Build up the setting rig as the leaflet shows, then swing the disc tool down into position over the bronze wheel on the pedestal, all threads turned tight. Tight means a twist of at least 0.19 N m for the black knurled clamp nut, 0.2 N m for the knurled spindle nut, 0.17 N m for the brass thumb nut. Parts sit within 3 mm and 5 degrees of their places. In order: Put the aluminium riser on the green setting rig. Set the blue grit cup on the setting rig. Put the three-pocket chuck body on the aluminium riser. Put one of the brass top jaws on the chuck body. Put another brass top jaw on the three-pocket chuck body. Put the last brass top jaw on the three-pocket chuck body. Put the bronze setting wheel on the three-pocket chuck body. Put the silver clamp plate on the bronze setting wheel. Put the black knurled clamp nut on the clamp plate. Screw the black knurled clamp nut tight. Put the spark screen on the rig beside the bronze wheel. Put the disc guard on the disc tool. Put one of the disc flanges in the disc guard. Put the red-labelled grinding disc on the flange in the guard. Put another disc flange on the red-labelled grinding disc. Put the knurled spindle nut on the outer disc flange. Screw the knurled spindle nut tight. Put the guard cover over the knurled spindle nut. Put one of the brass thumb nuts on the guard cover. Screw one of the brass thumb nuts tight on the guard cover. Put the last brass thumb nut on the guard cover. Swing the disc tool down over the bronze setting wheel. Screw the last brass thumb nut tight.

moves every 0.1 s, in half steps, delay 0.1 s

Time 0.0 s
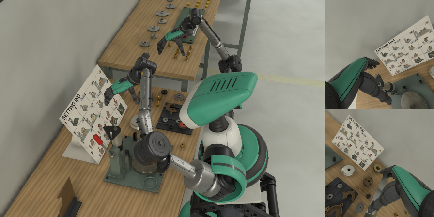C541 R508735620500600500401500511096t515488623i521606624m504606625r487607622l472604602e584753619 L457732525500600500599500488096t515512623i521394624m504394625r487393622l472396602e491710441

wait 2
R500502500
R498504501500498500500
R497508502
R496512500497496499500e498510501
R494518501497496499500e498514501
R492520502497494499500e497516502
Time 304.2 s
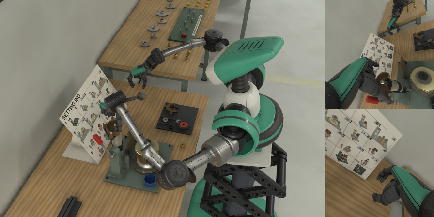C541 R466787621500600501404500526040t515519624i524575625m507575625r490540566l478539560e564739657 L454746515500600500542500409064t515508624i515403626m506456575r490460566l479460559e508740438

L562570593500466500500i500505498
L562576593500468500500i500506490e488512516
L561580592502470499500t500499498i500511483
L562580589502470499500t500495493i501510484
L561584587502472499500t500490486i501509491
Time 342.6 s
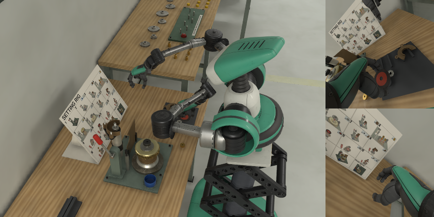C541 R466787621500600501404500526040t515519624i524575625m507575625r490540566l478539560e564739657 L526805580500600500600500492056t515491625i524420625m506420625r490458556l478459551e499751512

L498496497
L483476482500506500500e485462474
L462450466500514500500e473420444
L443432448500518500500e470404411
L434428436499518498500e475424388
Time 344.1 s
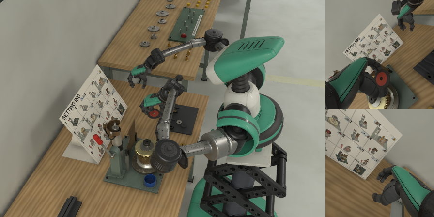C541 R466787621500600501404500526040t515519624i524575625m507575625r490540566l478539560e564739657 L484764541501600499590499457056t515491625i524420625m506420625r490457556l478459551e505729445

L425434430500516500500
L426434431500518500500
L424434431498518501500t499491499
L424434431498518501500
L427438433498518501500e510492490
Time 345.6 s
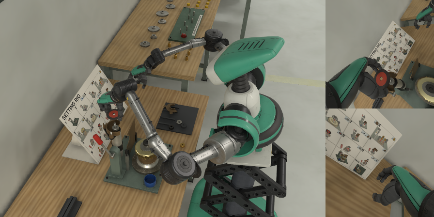C541 R466787621500600501404500526040t515519624i524575625m507575625r490540566l478539560e564739657 L450735509500600497574498433056t514491624i524420625m506420625r490457556l478459551e512728436

L503550501t501490500
L503546501
L503536501
L501522502
hold
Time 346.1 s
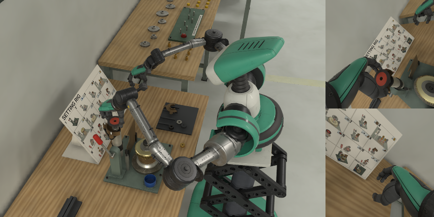C541 R466787621500600501404500526040t515519624i524575625m507575625r490540566l478539560e564739657 L450745509500600497574498433056t515491624i524420625m506420625r490457556l478459551e514732433

L500502500
hold
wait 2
L501498502503502501500
L501504502
L500510500
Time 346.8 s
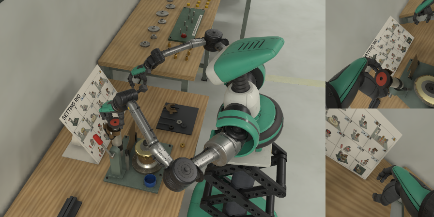C541 R466787621500600501404500526040t515519624i524575625m507575625r490540566l478539560e564739657 L450747509500600498574499433056t515491624i524420625m506420625r490457556l478459551e514732433

hold
Lt501491499i499505500m500505499
Lt500494499i500505500m500502500
Lt500501500i500499500m500497501r500503510l501502509
hold
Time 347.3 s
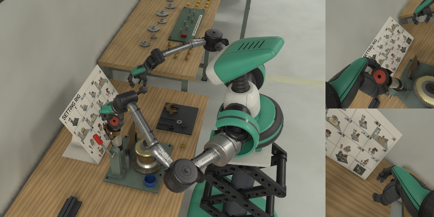C541 R466787621500600501404500526040t515519624i524575625m507575625r490540566l478539560e564739657 L450748509500600498574499432040t515481624i523425625m506426624r490457556l478459551e515733432

hold
Li500499500l500500502
hold
hold
hold
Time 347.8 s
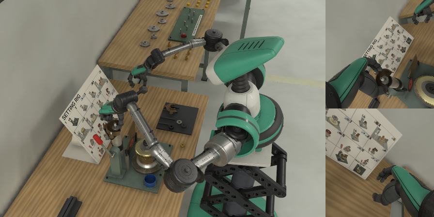C541 R466787621500600501404500526040t515519624i524575625m507575625r490540566l478539560e564739657 L450748509500600498574499432045t515483624i523423625m506423625r490460566l479461560e515733432

hold
hold
hold
hold
hold
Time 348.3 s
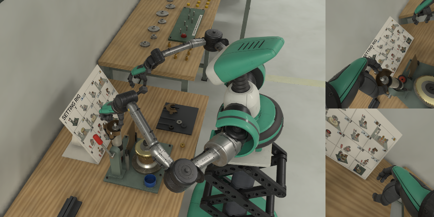C541 R466787621500600501404500526040t515519624i524575625m507575625r490540566l478539560e564739657 L450748509500600498574499432045t515483624i523423625m506423625r490460566l479461560e515733432

hold
hold
R500474500 L503474501
R500472500 L503470501
R500480500
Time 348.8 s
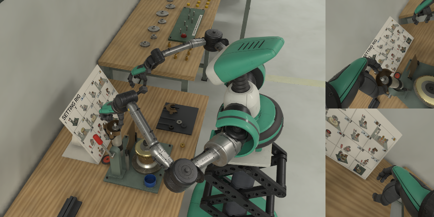C541 R466786621500600501404500526040t515519624i524575625m507575625r490540566l478539560e564739657 L450747509500600498574499432045t515483624i523423625m506423625r490460566l479461560e514732433

hold
hold
R500462500 L500470500
R500428500 L500442500
R500412500 L503432501
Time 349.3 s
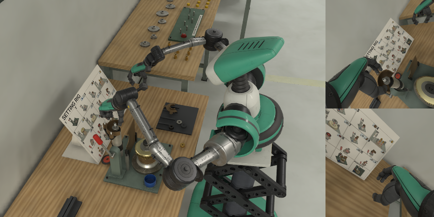C541 R466779621500600501404500526040t515519624i524575625m507575625r490540566l478539560e564736657 L450741509500600498574499432045t515483624i523423625m506423625r490460566l479461560e513730435

R503430501 L502446499
R501456502 L500468500
hold
hold
hold
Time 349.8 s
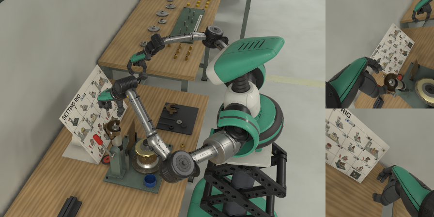C541 R466767621500600501404500526040t515519624i524575625m507575625r490540566l478539560e563733656 L450732509500600498574499432045t515483624i523423625m506423625r490460566l479461560e511727437

hold
B500503503
B501513510
B503527520
B504541531
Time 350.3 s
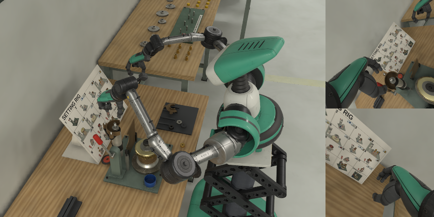C541 R464767617500600500403500525040t515519624i524575625m507575625r490540566l478539560e561733654 L450731506499600497575499434045t515483624i523423625m506423625r490460566l479461560e512727434

B504552540
R499498489 B504560546
B504563548
B504562548
B504557544
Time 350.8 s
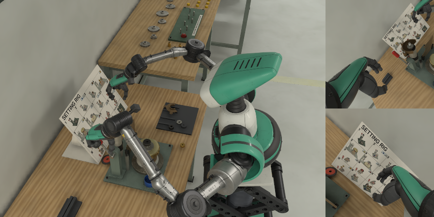C541 R444767568500600501401500510040t515519624i524575625m507575625r490540566l478539560e537733623 L447732455500600498584499445045t515483624i523423625m506423625r490460566l479461560e518727399

B504549538
B503537528
B502523518
hold
hold
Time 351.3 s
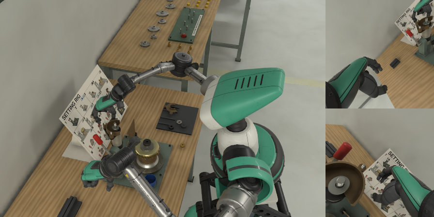C541 R435767533500600502400500500040t515519624i524575625m507575625r490540566l479539560e519733593 L450732421500600499589499454045t515483624i523423625m506423625r490460566l479461560e528727369

hold
hold
hold
hold
hold
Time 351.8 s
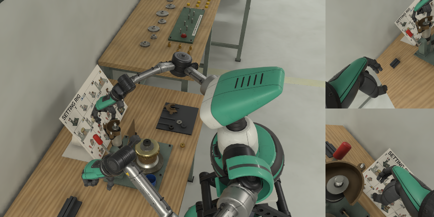C541 R435767534500600501400500500040t515519624i524575625m507575625r490540566l479539560e519733594 L450732422500600498589499454045t515483624i523423625m506423625r490460566l479461560e528727369

hold
R499484498498482501500 L493502532503506494500
R499474494497462499500 L484508560508512486500
R497492490497444499500 L475526590511516482500
R497526490496438498500t500497500i500503500m500503500 L473544605510518481500
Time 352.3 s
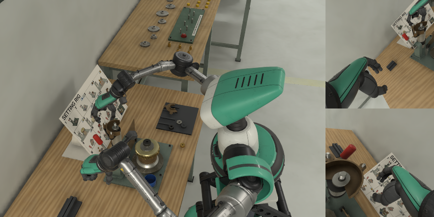C541 R435765533500600500403500477040t515519624i524575625m507575625r490540566l478539560e520734594 L447734433508600503585495448045t515483624i523423625m506423625r490460566l479461560e521727375

R497554486495434499500t500491500i500508500m500508500 L472556613508518482500e441508559
R496568484495432499500t500486500i500513500m500513500e495532499 L472558613508518482500e445508566
R495580482495432499500t500486500i500513500m500513500e487534489 L475556602507516484500
R495584482496434498500 L478552591507514484500
R497596483496434498500 L483552572505512485500
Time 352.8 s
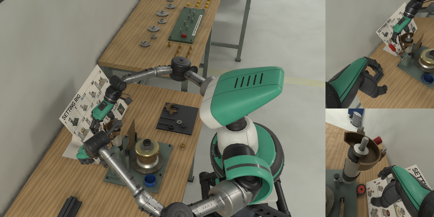C541 R434782529504600498431501427071t515504624i524590625m507590625r490540566l478539560e518742593 L441748460524597506575486435045t515483624i523423625m506423625r490460566l479461560e507730391

R496600481496432498500 L486544556505510488500
R495604482498434497500 L490526531
R496602484499438498500
R499592487499452498500e467536445 L502498499
R501576493500468500500e476526458
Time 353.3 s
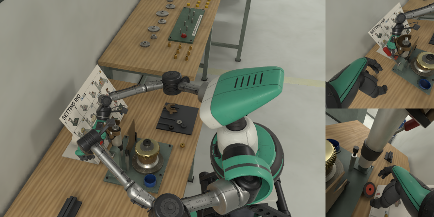C541 R433805525508600499475501403073t515502624i524591625m507591625r490540566l478539560e510753582 L439754467530595507571483432045t515483624i523423625m506423625r490460566l479461560e503732398

R501544497500484500500
hold
hold
hold
R500498500
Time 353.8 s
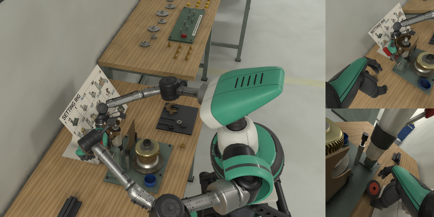C541 R433813525509600500485501401073t515502624i524591625m507591625r490540566l478539560e507757577 L439754467530595507571483432045t515483624i523423625m506423625r490460566l479461560e503732397

hold
R500502500 L500500500
R499516498
R499530498
R501536497
R501534497501498502500
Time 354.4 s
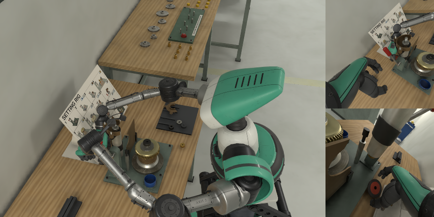C541 R433818525509600500485501401073t515502624i524591625m507591625r490540566l478539560e507759575 L439754467530595507571483432045t515483624i523423625m506423625r490460566l479461560e503732397

R501526497
R500518500
R501508502
Rm499501500
hold
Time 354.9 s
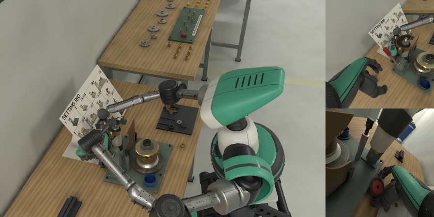C541 R433821524508600500486501401073t515502624i524591625m507591625r490540566l479539560e507760574 L439754467529595507571483432045t515483624i523423625m506423625r490460566l479461560e503732397

Rm499501501
hold
R501502502
R501500502499502498500
R499498503m500502501
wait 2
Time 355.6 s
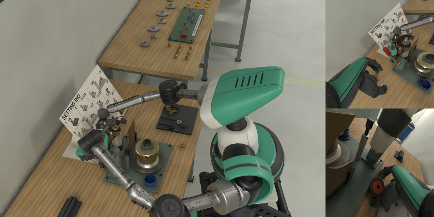C541 R433821525508600499485500401074t515502624i524591625m506592626r490540566l478539560e507760575 L439754467530595507571483432045t515483624i523423625m506423625r490460566l479461560e503732397

hold
Rt500506500i500494500m500495500
Rt500512500i500489500m500489499
Rt500512500i500488500m500488499
Rt500509500i500495500m500489500
Rt500499500i499500500m501500500
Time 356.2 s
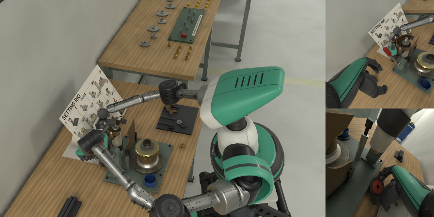C541 R433821524508600499485500401057t515510625i524582626m506582626r490540566l478539560e507760575 L439754467530595507571483432045t515483624i523423625m506423625r490460566l479461560e503732397

Rt501505500i499498500m500499500r500500499l500500499
Rt501510500i499496500m500498499r500500497l501500497
hold
Rt500509499i500495499m500496499r500500497
Rr500500497l501500498
Rl501500498
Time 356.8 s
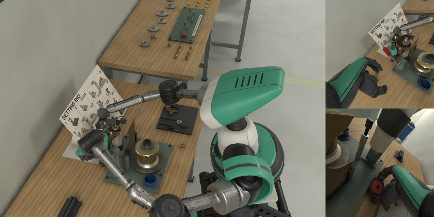C541 R433821525508600499485500401057t515511625i524582625m506583625r490540563l479539557e507760575 L439754467530595507571483432045t515483624i523423625m506423625r490460566l479461560e503732397

Rr500500497l500500498
Rr500500497l500500498
hold
Rr500501498l500501498
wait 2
Rr500501498l500501499
R501500497
hold
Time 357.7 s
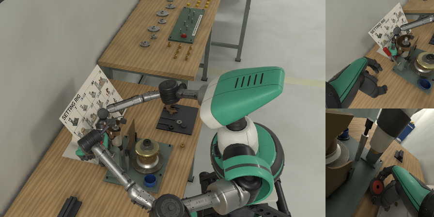C541 R433821525508600499485500401056t515510624i524582625m506582625r490541557l479540552e507760575 L439754467530595507571483432045t515483624i523423625m506423625r490460566l479461560e503732397

Rr499502499l500501499
hold
hold
R500490500
R498478501
R497458502
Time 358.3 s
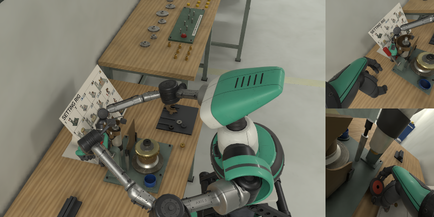C541 R433820524508600499485500401052t515514624i524580625m506581625r490543556l478542551e507760575 L439754467530595507571483432045t515483624i523423625m506423625r490460566l479461560e503732397

R497448502t500506500i500495500m500495500
R497460499t500505500i500495500m500495500
Rt500498501i500500501m500499501r500497510l501497509
hold
R500500500
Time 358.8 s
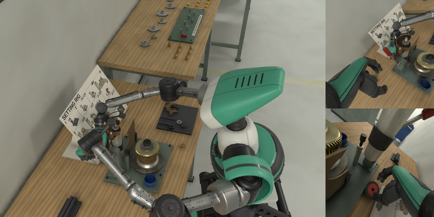C541 R432812524508600499485500401042t515519624i524576625m506576625r490540563l479539558e507757576 L439754467530595507571483432045t515483624i523423625m506423625r490460566l479461560e503732397

Rt500495500i500503500m500503500l500500502
R503504501t500491500i500508500m500508500
R503508501t500487500i500512500m500512500
R503510501499500498500t500490500
R501510502
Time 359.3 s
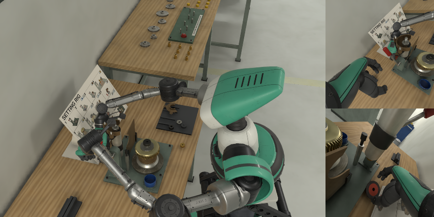C541 R433814524509600499485500401066t515506625i524588626m506588626r490540566l478539560e507758576 L439754467530595507571483432045t515483624i523423625m506423625r490460566l479461560e503732397

R503510501
R503510501498500501500
R503508501
R501510502499500498500
R503510501499500498500
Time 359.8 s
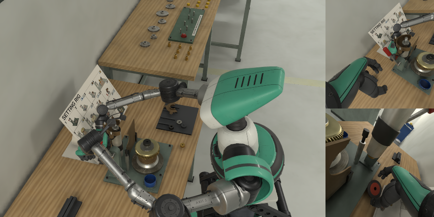C541 R433816525509600498485499401070t515504625i524589626m506589625r490540566l478539560e507759576 L439754467530595507571483432045t515483624i523423625m506423625r490460566l479461560e503732397

R503512501
R503518501
R504524500
R503522498
R502514499
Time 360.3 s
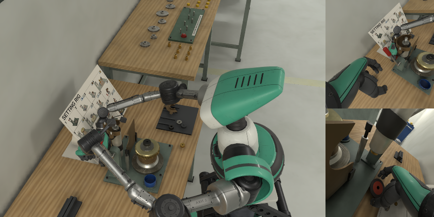C541 R434821525510599497485499401070t515504625i524589626m506589625r490540566l478539560e507761575 L439754467530595507571483432045t515483624i523423625m506423625r490460566l479461560e503732397

hold
hold
R501504502499500498500t500501500
hold
hold
hold
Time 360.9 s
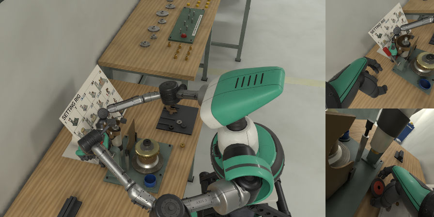C541 R434821525510599498485499401070t515504624i524589626m506589625r490540566l478539560e507762575 L439754467530595507571483432045t515483624i523423625m506423625r490460566l479461560e503732397

R500502500t500503500i500498500m500497500
Rt500508500i500492500m500492500
Rt500512500i500489500m500488500
Rt500503500i500499500m500497500
R501502502t500506500i500499500m500499500l500500499
Rt500509500i500499500m500498499r500500497l501500497
Rm500496499
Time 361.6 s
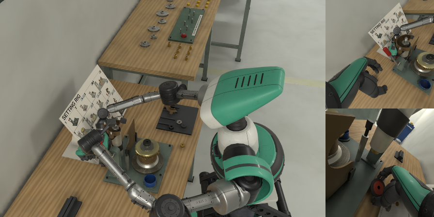C541 R434821525510599497485499401058t515509624i524582626m506583625r490540565l478539559e507762575 L439754467530595507571483432045t515483624i523423625m506423625r490460566l479461560e503732397

Rt500509500i500496500m500494499r500500497l501501497
Rt500509499r500500497l501501497
Rt500510499
Rr500500497l500500498
Rr500501497l500500498
hold
Rr500501498l500501498
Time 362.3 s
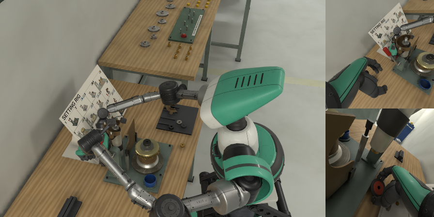C541 R434821525510599498485499401056t515510624i524580626m506582625r490540559l479540553e507761575 L439754467530595507571483432045t515483624i523423625m506423625r490460566l479461560e503732397

hold
hold
R500498500r500501499l500501499
R500496500
R500490500
R500484500i499497499r500501499
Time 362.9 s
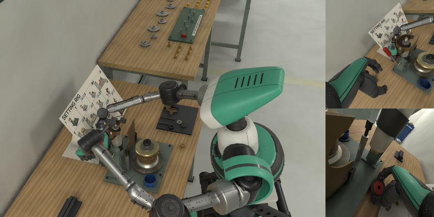C541 R434821525510599497485499401056t515510624i524581626m506582625r490542557l478542551e507761575 L439754467530595507571483432045t515483624i523423625m506423625r490460566l479461560e503732397

R498478501
R498476501
R498482501
R500492500t501509500i499493500m500496500r499501500
hold
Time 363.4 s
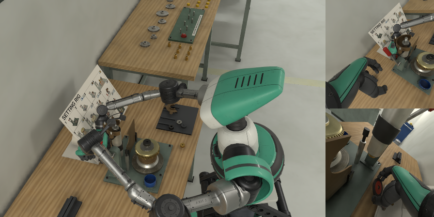C541 R433817525510599497485499401053t515512624i524581625m506580625r490542556l478542551e507760575 L439754467530595507571483432045t515483624i523423625m506423625r490460566l479461560e503732397

hold
R499486503
R499472505
R499464507
R501466506
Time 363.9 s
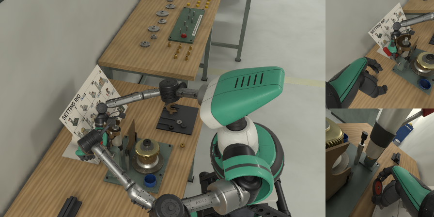C541 R433813526510599497485499401053t515512625i523581625m506579625r489543556l478542551e507759576 L439754467530595507571483432045t515483624i523423625m506423625r490460566l479461560e503732397

R499464507e500480509
R499466507
R499478505
hold
hold
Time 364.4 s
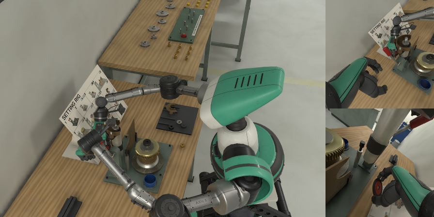C541 R433806527510599497485499401053t515512625i523581625m506579625r489543556l478542551e507755578 L439754467530595507571483432045t515483624i523423625m506423625r490460566l479461560e503732397

R502500499
hold
hold
R500484500
R498470501499502503500
R497454499500504504500
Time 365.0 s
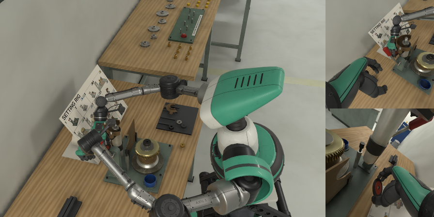C541 R433804527510599497485498401053t515512625i523581625m506579625r489543556l478542551e507754578 L439754467530595507571483432045t515483624i523423625m506423625r490460566l479461560e503732397

R497446499500506504500
R493424499501512506500
R490406499501520511500e511462524
R486394496503524514500t502510499e514454524
R489394493503528514500e512454521
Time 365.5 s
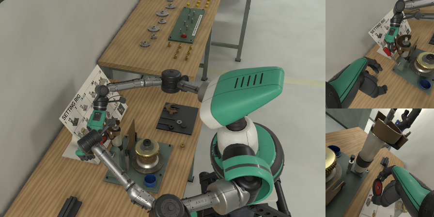C541 R430787527503600497474498403053t515512625i523581625m506579625r489543556l478542551e509749581 L439754467530595507571483432045t515483624i523423625m506423625r490460566l479461560e503732397

R491394489504530516500e514456520
R495396487504532519500e516456521
R500396484506536519500
R507396480509538520500
R517400474512540521500
